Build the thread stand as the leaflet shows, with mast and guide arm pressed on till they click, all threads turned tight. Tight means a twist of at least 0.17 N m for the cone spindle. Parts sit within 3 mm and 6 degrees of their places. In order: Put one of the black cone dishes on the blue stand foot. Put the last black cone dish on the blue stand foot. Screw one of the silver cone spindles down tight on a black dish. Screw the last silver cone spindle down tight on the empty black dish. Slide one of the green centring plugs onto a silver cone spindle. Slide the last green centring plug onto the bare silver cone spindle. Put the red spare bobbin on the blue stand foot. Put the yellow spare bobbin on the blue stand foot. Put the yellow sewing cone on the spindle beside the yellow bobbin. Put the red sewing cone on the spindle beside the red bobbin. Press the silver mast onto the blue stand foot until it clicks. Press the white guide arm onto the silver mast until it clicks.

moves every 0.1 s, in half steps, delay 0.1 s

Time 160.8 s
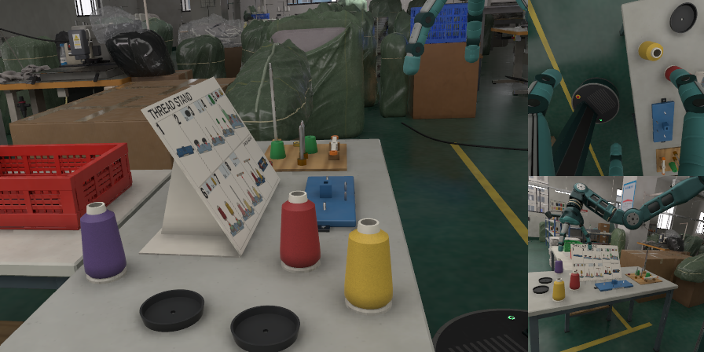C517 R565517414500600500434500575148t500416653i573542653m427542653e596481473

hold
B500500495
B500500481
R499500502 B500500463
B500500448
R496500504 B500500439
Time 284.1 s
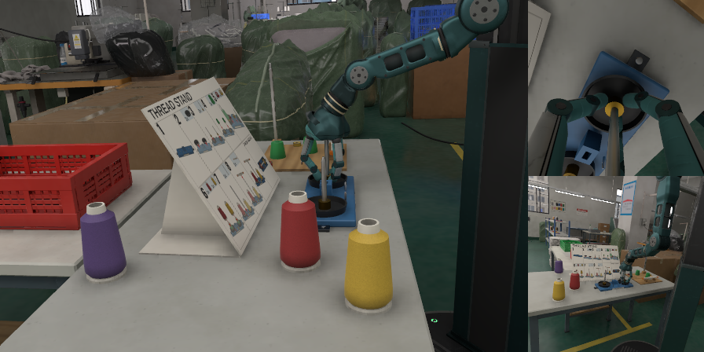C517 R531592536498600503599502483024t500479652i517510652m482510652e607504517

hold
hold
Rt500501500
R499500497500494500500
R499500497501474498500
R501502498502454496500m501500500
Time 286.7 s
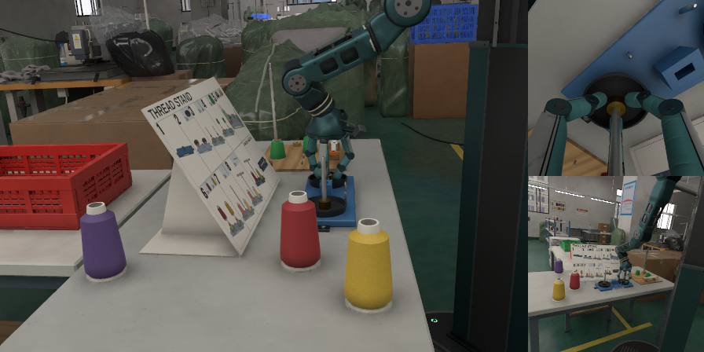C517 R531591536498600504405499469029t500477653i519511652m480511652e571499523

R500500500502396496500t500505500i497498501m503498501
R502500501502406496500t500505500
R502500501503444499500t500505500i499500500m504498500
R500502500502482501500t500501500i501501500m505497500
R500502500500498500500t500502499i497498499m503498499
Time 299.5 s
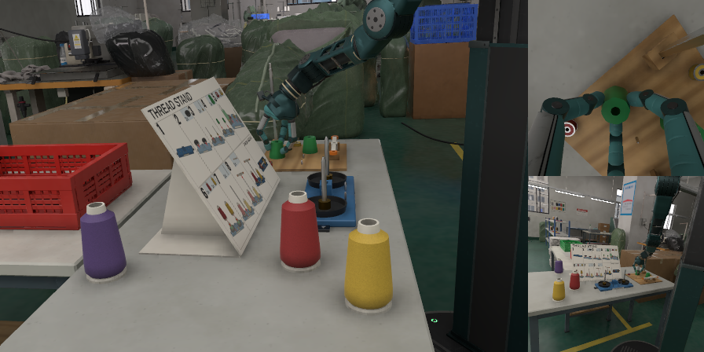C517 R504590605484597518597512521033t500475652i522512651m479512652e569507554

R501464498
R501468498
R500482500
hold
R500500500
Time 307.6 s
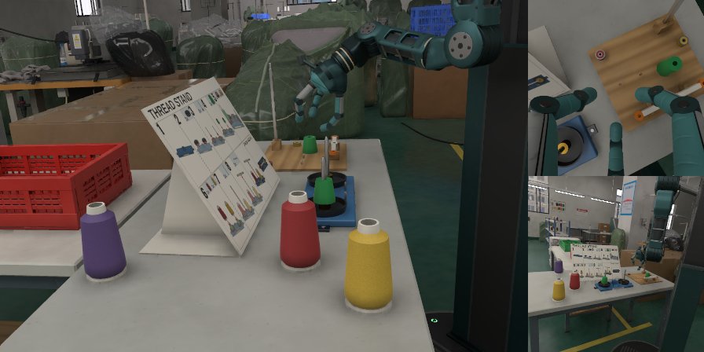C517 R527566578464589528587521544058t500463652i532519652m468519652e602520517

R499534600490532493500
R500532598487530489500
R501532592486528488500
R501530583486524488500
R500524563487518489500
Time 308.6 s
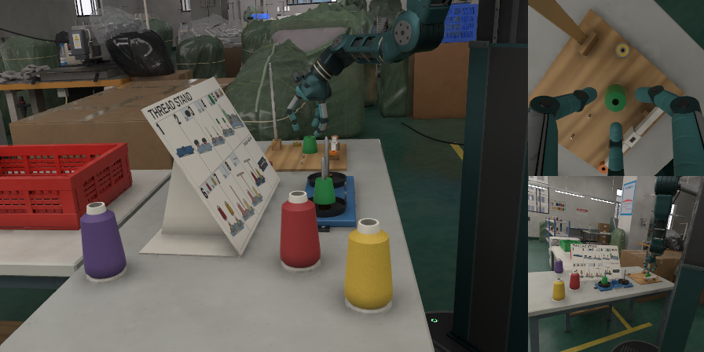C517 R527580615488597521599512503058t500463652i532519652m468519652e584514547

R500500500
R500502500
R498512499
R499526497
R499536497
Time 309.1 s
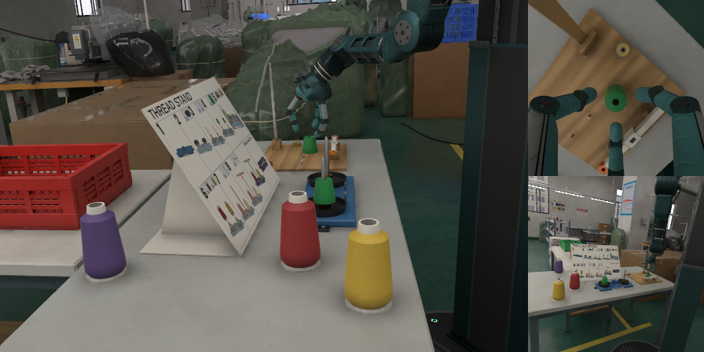C517 R527581615487597520599512504058t500463652i532519652m468519652e584514547

R500540500
R500534500
R500524500
R501512498
hold
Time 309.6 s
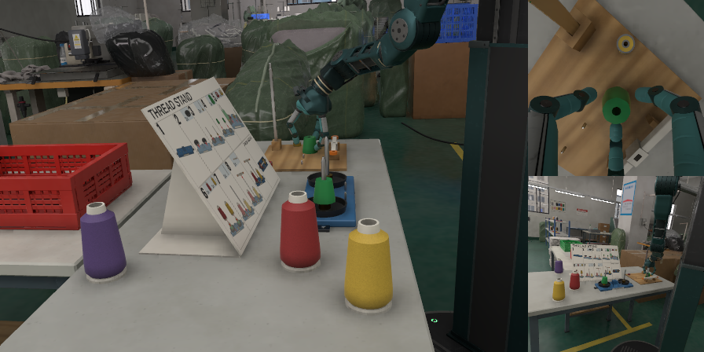C517 R527590615487597520599512504058t500463652i532519652m468519652e583513550

R500500500
R500500500t500503500i498499500m502499500
Rt500508500i493496500m507496500
Rt500512500i490494500m510494500
Rt500511500i490494500m510494500
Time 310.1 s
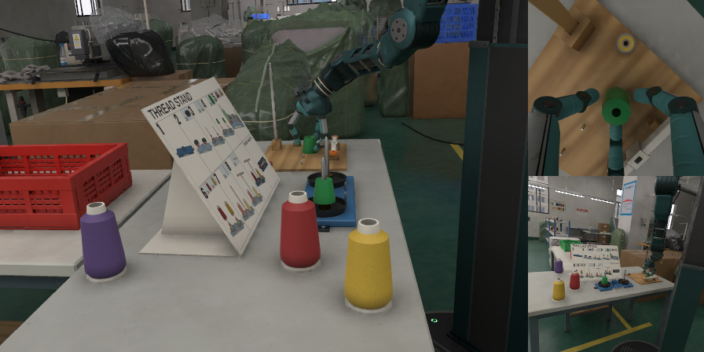C517 R527590615487597521599512504048t500468653i529517652m471516652e583513550

Rt500503499i496498499m504498499
Rt500506498i492495497m509495497
Rt500510496i487493494m513492494
Rt500511496
hold
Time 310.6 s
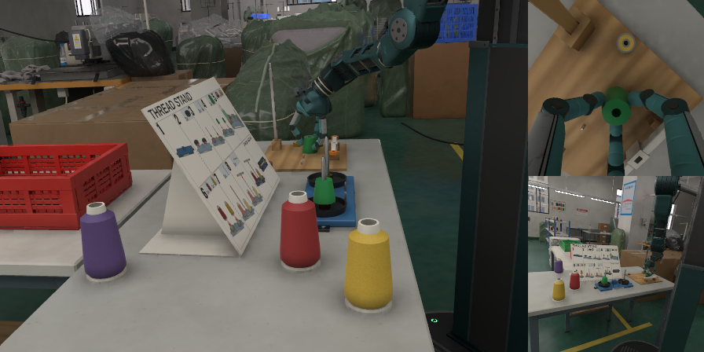C517 R527590614487597520599512504034t500475652i522513652m478513652e583513550

hold
R500498500
R500484500
R500470500
R500464500
R500466500
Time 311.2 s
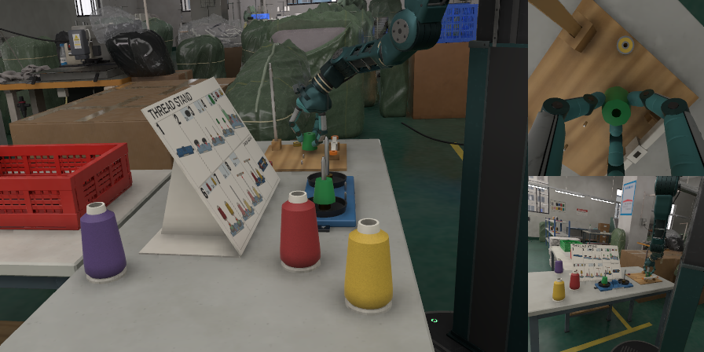C517 R527587615487597520599512504034t500475652i522513652m478513652e583513548

R500478500
hold
hold
hold
R501492485500494500500
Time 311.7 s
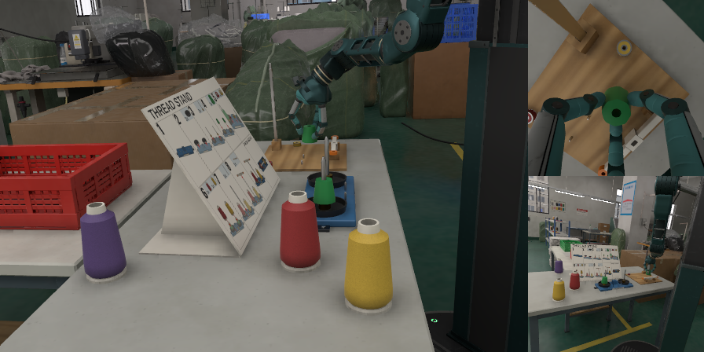C517 R527582614487597520599512504034t500475652i522513652m478513652e584514547

R503484468500488500500
R506476443500482500500
R506466425498476499500
R507462414498472499500
R507460410498468499500
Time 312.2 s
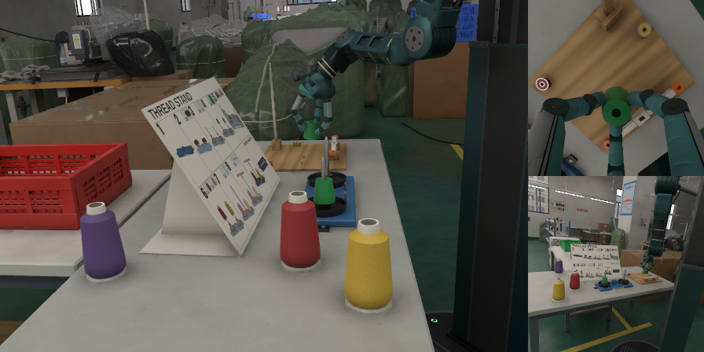C517 R528576601484597518597512520034t500475652i522513652m478513652e588517539

R506462407498468499500
R504462406498470499500
R505464404498470499500
R505466404498468499500
R504466406498468499500
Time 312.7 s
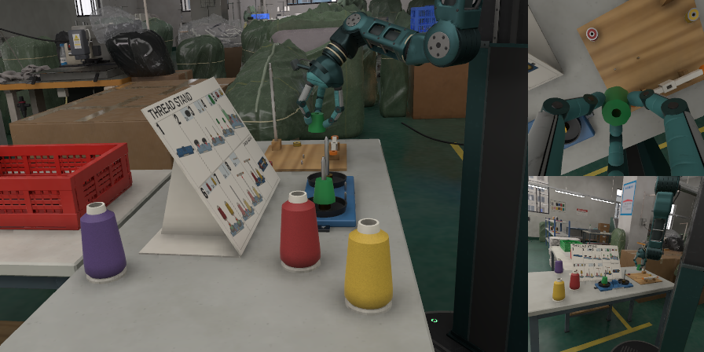C517 R530566575481597512588511547034t500475652i522513652m478513652e596520525

R504468406498470499500
R503472403498470499500
R503476403498470499500
R501482407498470499500
R502490414496474498500
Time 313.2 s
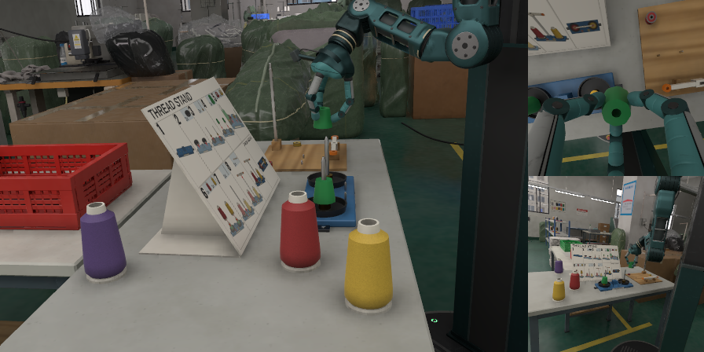C517 R531558548479598506570511570034t500475652i522513652m478513652e604520516

R502504438498482499500
R501516462498488499500i489492495m512492494
R499512484
hold
hold
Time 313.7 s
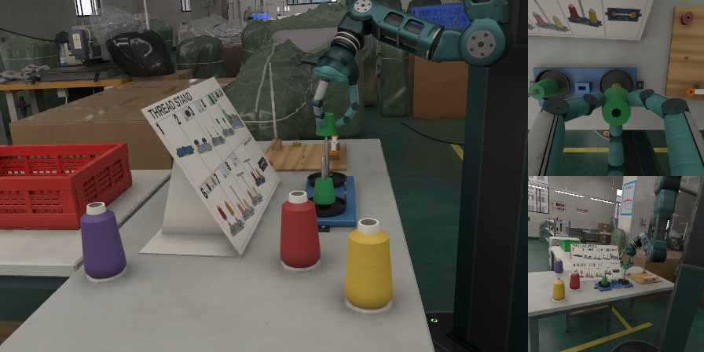C517 R531559536479598503561511579034t500475652i522513652m478513652e608520514

R499506502
R501514503
R502518501
R500520500
R500532500
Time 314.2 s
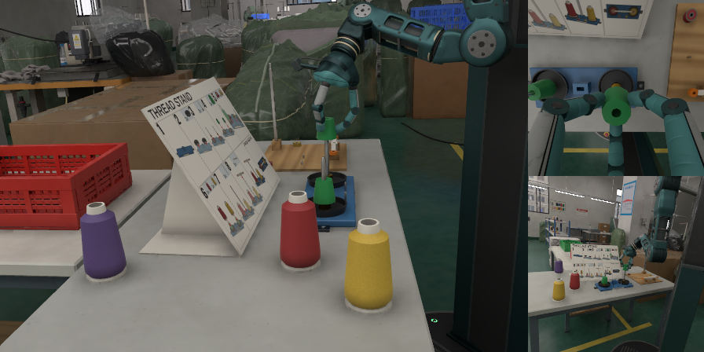C517 R532562536479598502561511578034t500475652i522513652m478513652e609520513

R500546500
R500556500
R500558500
R500556500i489492495m512492494
R500552500i489492495m512492494
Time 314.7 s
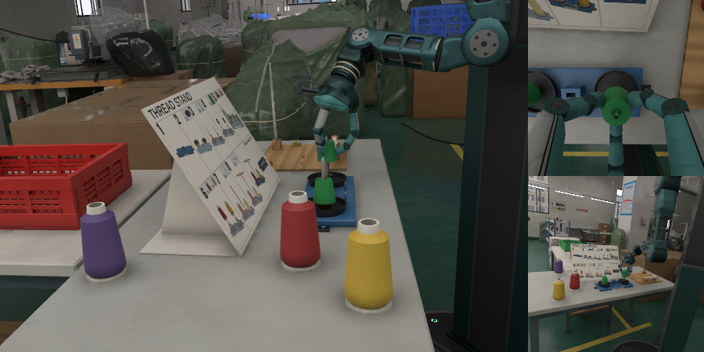C517 R532576536480598502561511578034t500475652i522513652m478513652e610520513

R500540500i489492495m512492494
R500526500i489492495m512492494
R500512500i489492495m512492494
Ri489492495m512492494
Ri489492495m511492494
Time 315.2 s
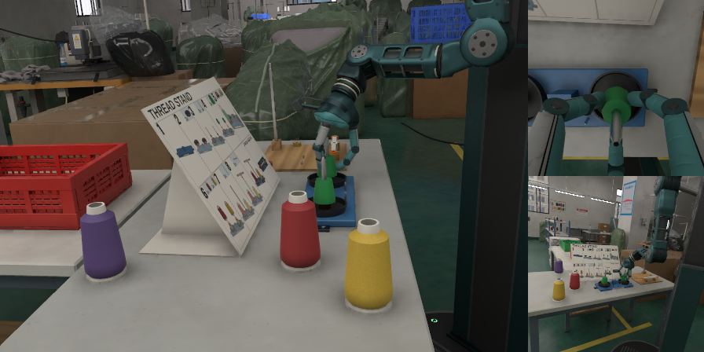C517 R531584536479598502561511578034t500475652i522513652m478513652e609520513

Ri489492495m511492494
Rt500507497i492494496m509494496
R500500500t500502499i497498499m503498499
R500498500t500499500i501500500m500500501
Rt500499500i501501500m499501500
Rt500498500i502501500m499501500
Rt500498500i502501500m498501499
Rt500494500i505503500m495503500
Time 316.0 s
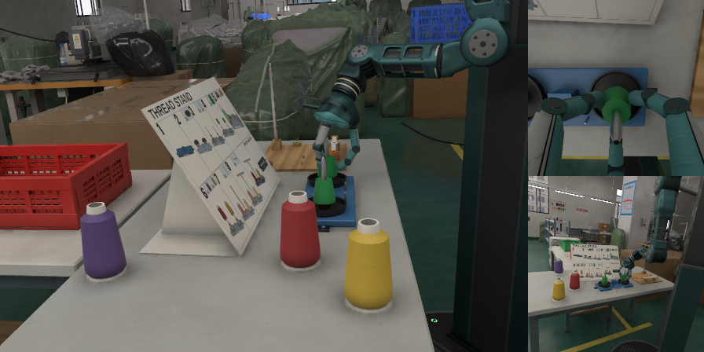C517 R532583536479598502561511578039t500473652i524514652m476514652e609520513

Rt500494500
hold
R500496500t500498500m498501500
R500482500
R500462500
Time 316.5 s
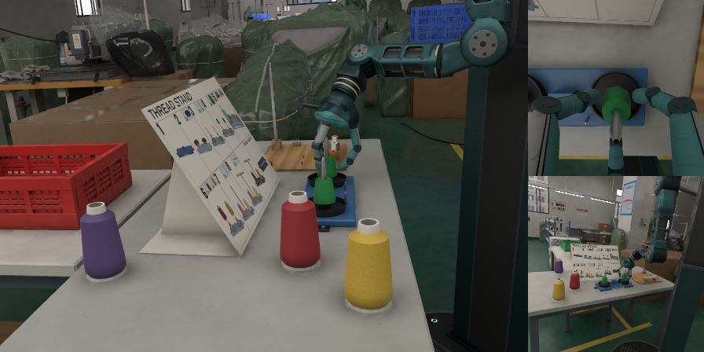C517 R532583536479598502561511578050t500467652i529517652m471517652e609520513

R500434500
R500412500500498500500t500502500i499499500m502499500
R497404505504490504500t500504500i497498500m504498500
R494410513511478510500
R488438523521460517500t500504501i497498501m504498501
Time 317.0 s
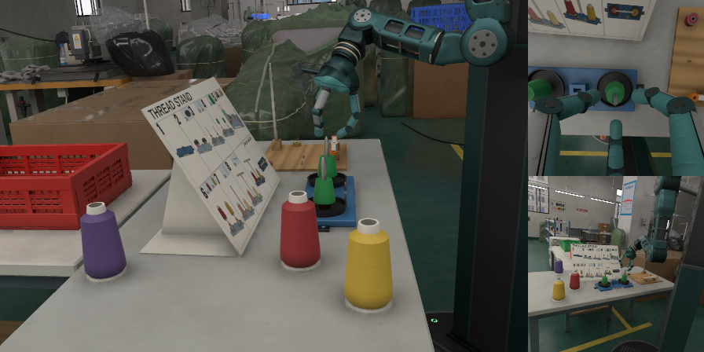C517 R531562537476597504556510582046t500469652i527516652m473515652e609520513

R484468532530444521500i497498501
R478494536540434522500t500503499i496498499m504498499
R475512537547428517500t500501500i498499500m501499500
R473522536553426511500
R471526535555426505500
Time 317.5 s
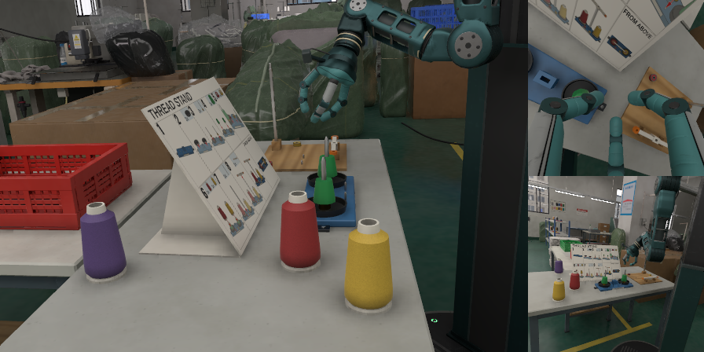C517 R525557546454587516502483598037t500473652i523514652m477513652e604520516

R471528535557426497500
R471528535557428493500
R472528533555430487500
R473530531556430481500
R473528531557430479500
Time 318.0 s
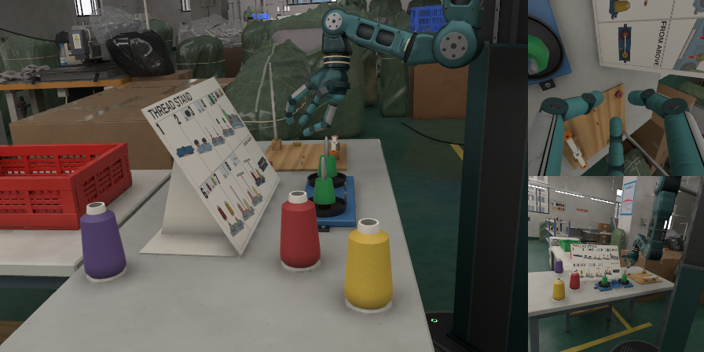C517 R517565556444579524442441557038t500473653i524514653m476514653e597520521

R473528531555430478500
R475526532554430476500
R476524530554430473500
R474524530553430470500
R474522530551430469500
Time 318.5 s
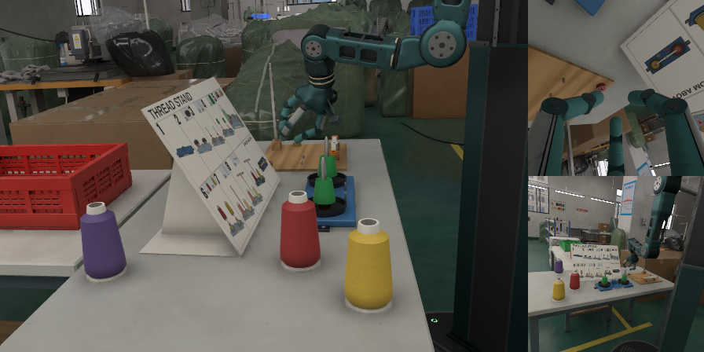C517 R510572565444579527417450475038t500473653i524514653m476514653e590520523

R477520529547430468500
R477518529543428463500
R477518529539428461500
R477518529533426461500
R479516530528424458500
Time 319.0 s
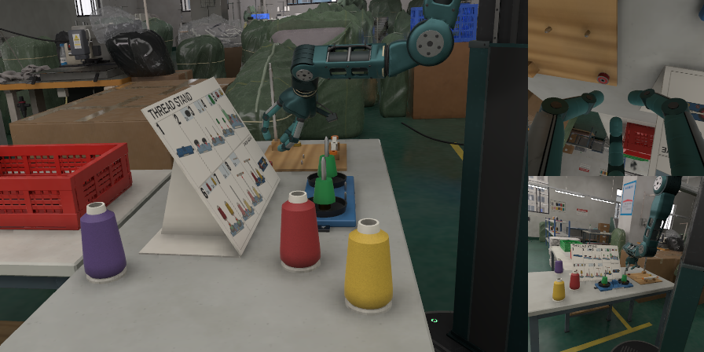C517 R503578573454585524449497414038t500473653i524514653m476514653e584519524

R480514528523424458500
R482514527516426459500
R483510525509428460500
R484510523503434463500
R485510522499440466500
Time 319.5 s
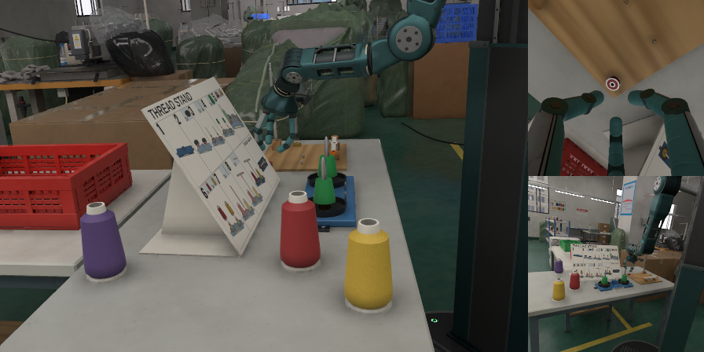C517 R499582580477596513521518404038t500473653i524514653m476514653e576516529

R488508519495444469500
R489508517491448473500
R493510514492460480500
R497510510494474486500
R500506504497488492500
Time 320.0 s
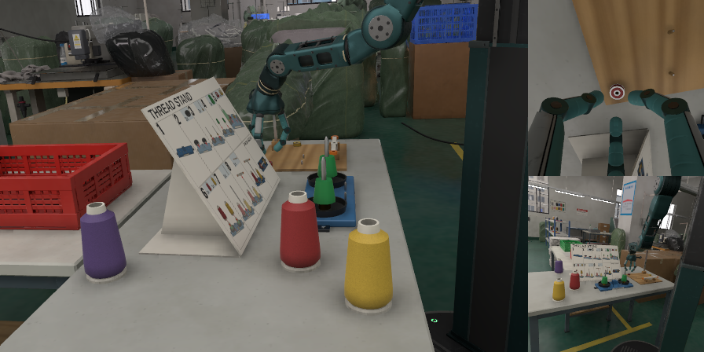C517 R496585584498600501564502423038t500473653i524514653m476514653e565510538

hold
hold
R502510496
R500522496
R499532497
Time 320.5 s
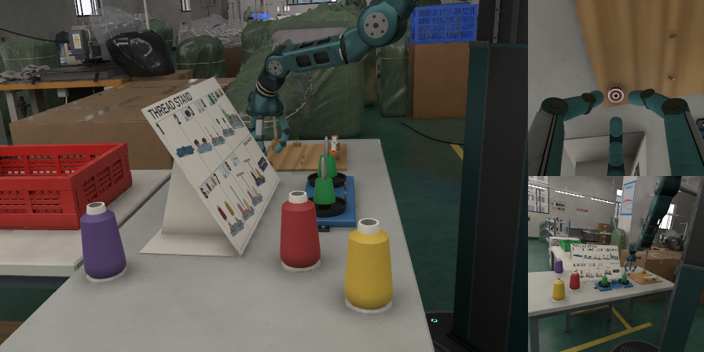C517 R496587584500600500566500425038t500473653i524514653m476514653e563509540

R500536500
R500530500
R500522500
hold
hold
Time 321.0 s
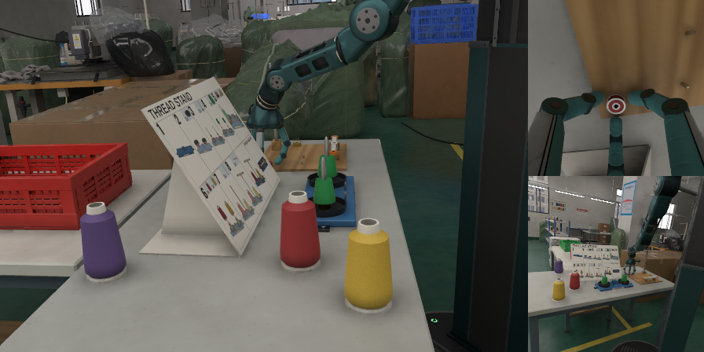C517 R496595584500600500566500425038t500473653i524514653m477513653e559506542

R502502501t500504500i497498500m503498500
Rt500509500i493496500m508496500
Rt500502499i498499499m502499499
Rt500505498i493496497m507496497
Rt500508496i489494495m511494495
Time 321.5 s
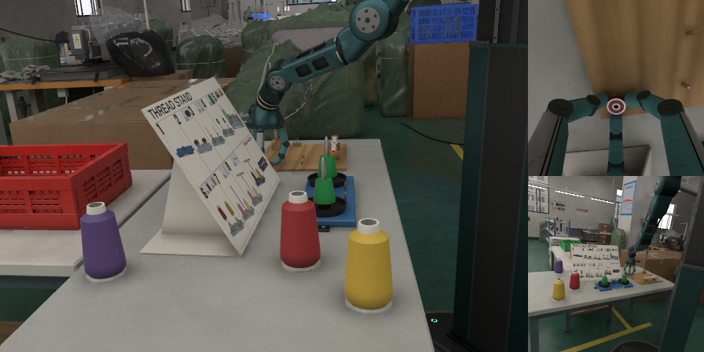C517 R496595584500600500566500425027t500478652i519511652m481511652e559506542

Rt500510497i488493496m512493496
Ri491495497
Rm509495496
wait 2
R500498500
R500486500
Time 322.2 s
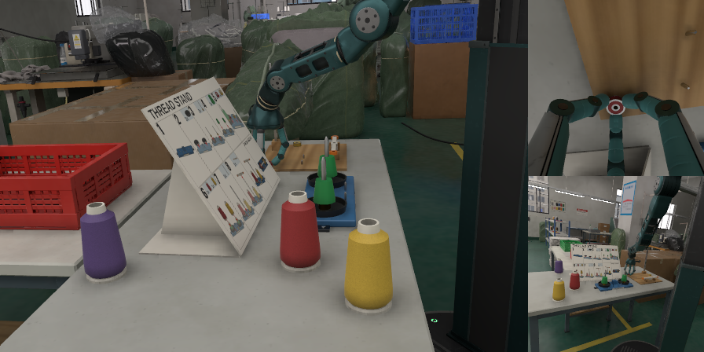C517 R496595584500600500566500425020t500481652i516509651m485509651e559506542

R501472498
R501466498
R500468500
R500480500
hold
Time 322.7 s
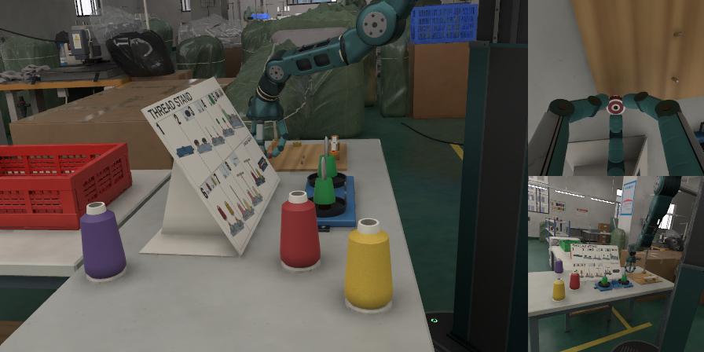C517 R496588584500600500566500425020t500481652i516509651m485509651e562509540

R500500500498500499500
hold
hold
R501490489500498500500
R502478474500496500500
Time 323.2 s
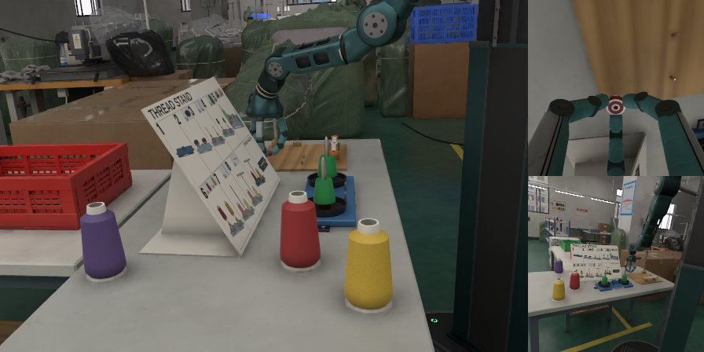C517 R496587584500600500566500425020t500481652i516509651m485509651e563509540

R508464453500492500500
R513454433500488500500
R519450416500484500500
R526452408500482500500
R531458406500482500500
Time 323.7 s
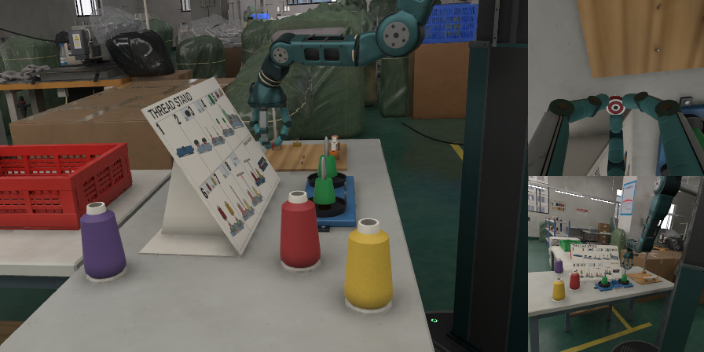C517 R499577569500600500573500432020t500481652i516509651m485509651e572515531

R536464404498482499500
R541474404498480499500
R545482404498478499500
R550492404498478499500
R553500406498478499500
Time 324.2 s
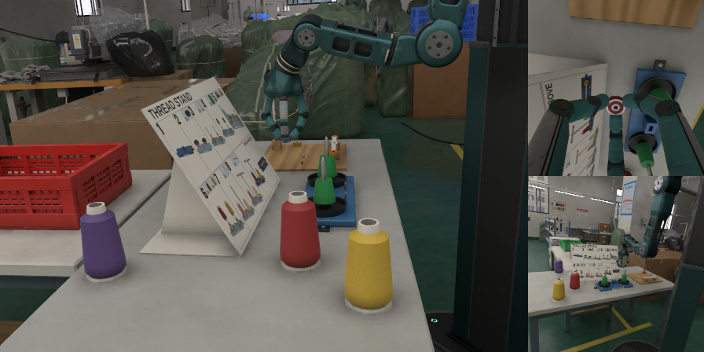C517 R509568543500600500584501446020t500481652i516509651m485509651e589520521

R557510408498478499500
R560520411498478499500
R561532418498480499500
R561542423498480499500i491494495
R558552433500480500500
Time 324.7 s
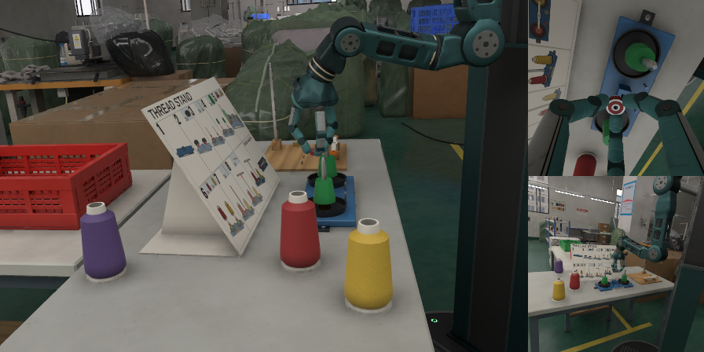C517 R525572519500600500593500465020t500481652i516509651m485509651e607520520

R554560444500484500500
R538554463498490499500
R521540481498494499500
R508522493
R501508498
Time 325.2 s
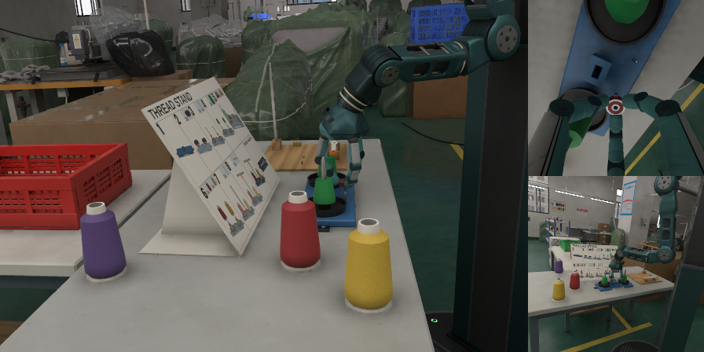C517 R537585506500600501597500477020t500481652i516509651m485509651e615519525

hold
hold
R499504502
R496508503
R497510501
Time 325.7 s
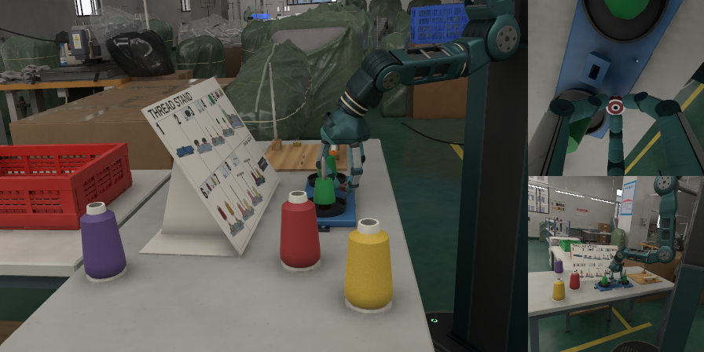C517 R537587506500600500597500477020t500481652i516509651m485509651e615519525

R500510500
R500506500
hold
hold
R500508500
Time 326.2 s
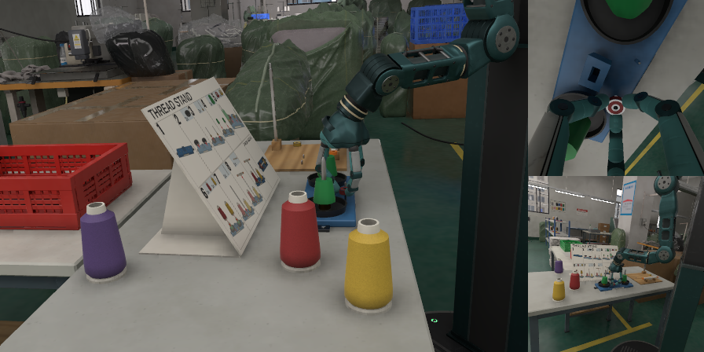C517 R537589506500600500597500477020t500481652i516509651m485509651e615519525

R500516500
R500518500
R500516500t500505498i494496497m507496497
Rt500502499i498499499m502499499
Rt500499500i501500500m499500500
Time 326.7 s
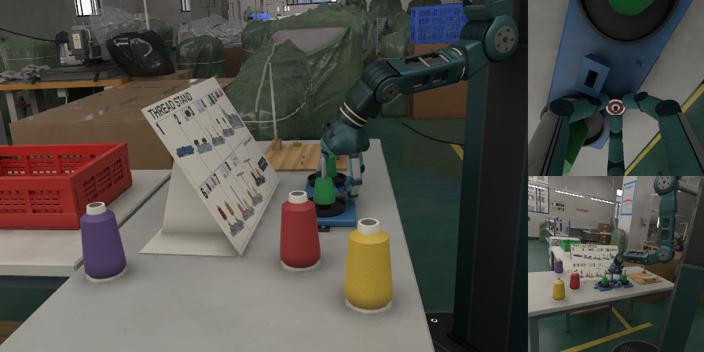C517 R537593506500600500597500477020t500481652i516509651m484509652e614519525

Rt500499500m499501500
Rt500498500i501501500m499501500
Rt500498500i502501500m498501500
Rt500496500i504502500m497502500
Rm496502500
Rt500497500i503502500
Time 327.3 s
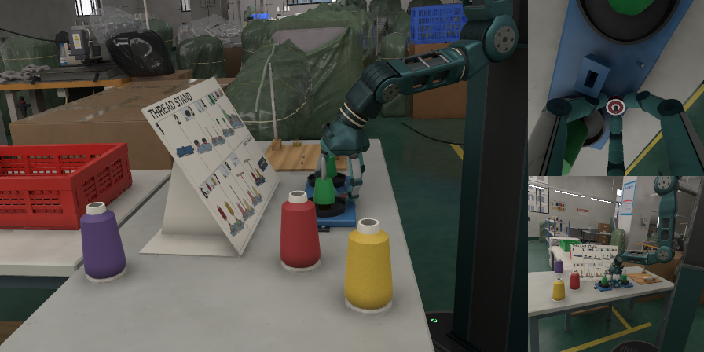C517 R537593506500600500597500477027t500477652i519511652m481511652e614519525

Rm497502500
Ri502501501
hold
Rm499500501
Rt500499500
hold
R500496500
R500482500
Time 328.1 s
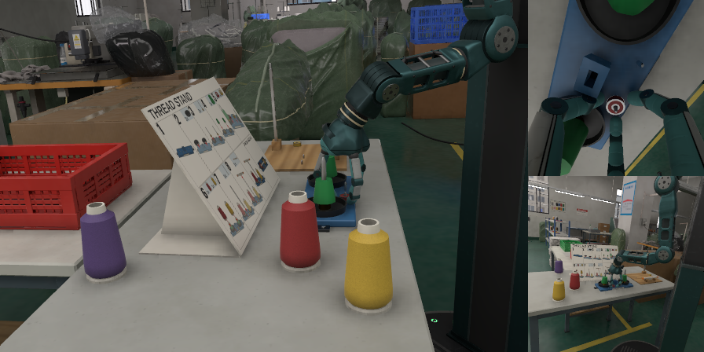C517 R537592506500600500597500477036t500474652i523513653m477513653e614519525

R497464501i501501500m499500500
R489450508498502504500
R477442520497506510500
R460436536497510519500
R448434550499514529500
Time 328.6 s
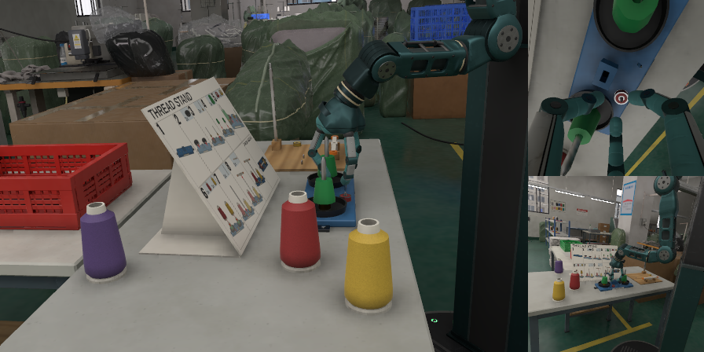C517 R533580509495600499596505474037t500474652i524514653m476514653e616519524

R447436561500518531500
R450440569501520530500
R456444576504520529500
R460448581506520528500
R467452584507522526500
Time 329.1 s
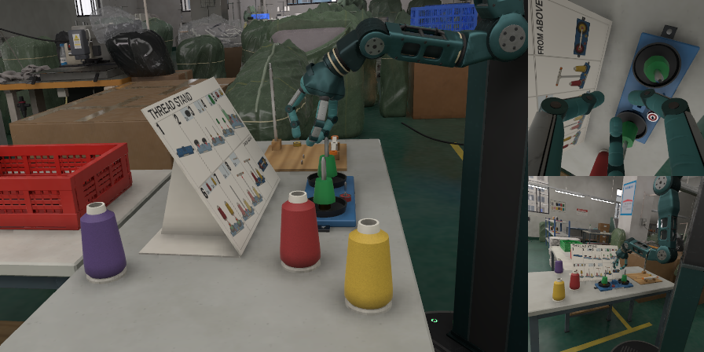C517 R519563527468595503586531458037t500473652i524514653m476514653e619518520

R473456590507524521500
R480460595507524517500
R485464598507524512500
R489468599507524508500
R495472600507524504500
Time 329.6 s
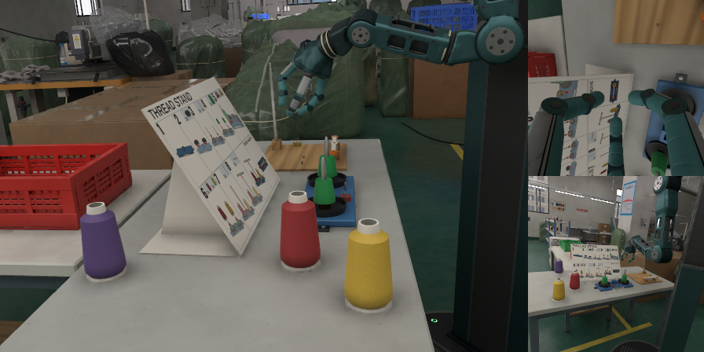C517 R513552553454587517568546444037t500473652i524514653m476514653e615519515

R500478603505524503500
R504482605504522500500
R508486605504522497500
R511492604502522496500
R513496605499522493500
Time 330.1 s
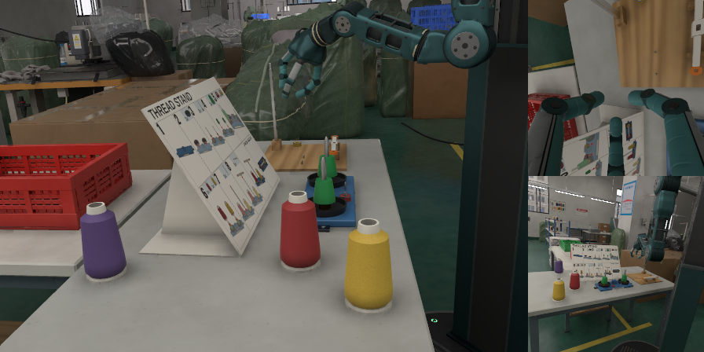C517 R513547582459586529555549432038t500473652i524514653m476514653e602520518

R515500605494522490500
R515504605491522487500
R513508605486520484500
R512512602480518481500
R510516597477516480500
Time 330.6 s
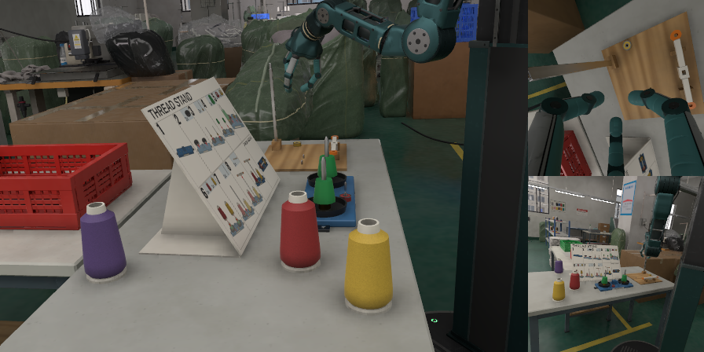C517 R518548611475593527545535418038t500473652i524514653m476514653e586518533

R507520586477516480500
R503520575477514480500
R500518563476510481500
R500516549478508485500
R499512533486506488500
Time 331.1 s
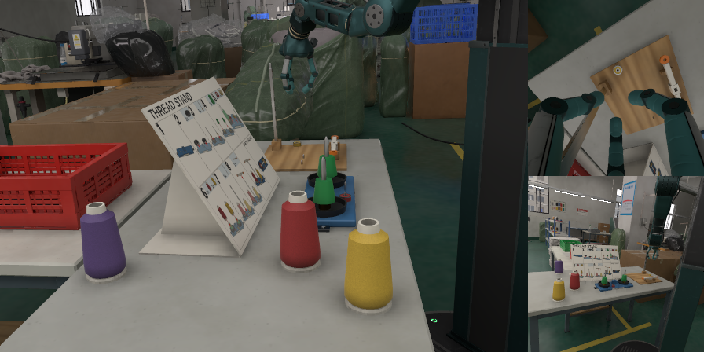C517 R519554632496600506538507408038t500473652i524514653m476514653e570505558

R498508517492504494500
R499504506
R500502500500500500500
hold
hold
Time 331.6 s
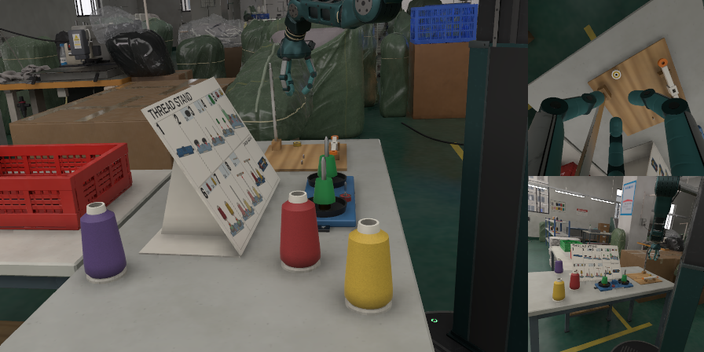C517 R519555635500600500536500407038t500473652i524514653m476514653e565497566

hold
R500508500e500508500
R500520500e500522500
R501534498e500534500
R500546500e499538502
R500550500e499540502
